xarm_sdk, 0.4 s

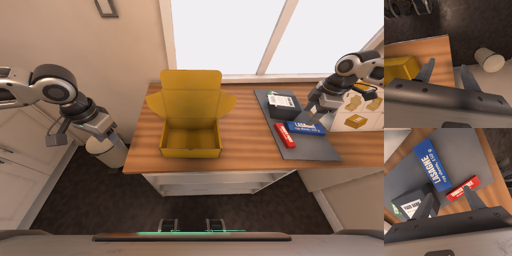R 476 -475 930, 1 -10 -99, -93 36 -5, 71. L 340 270 951, 0 0 -100, 34 94 0, 60. Base. Head 0 52. Camera 115 0 1307, 62 0 -79, 0 -100 0
right.set_servo_cartesian([475.7, -474.9, 930.2, -177.2, -5.0, -111.7])
right.set_gripper_position(549)
left.set_servo_cartesian([340.0, 269.9, 951.5, 180.0, -0.2, 160.1])
left.set_gripper_position(460)
base.move(0.0, 0.0, 0.0)
head.move(0.0, 52.0)

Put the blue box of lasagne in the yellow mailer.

right.set_servo_cartesian([494.4, -539.4, 913.8, -180.2, -10.3, -99.0])
right.set_gripper_position(619)
left.set_servo_cartesian([340.1, 269.8, 951.5, 180.0, -0.2, 160.1])
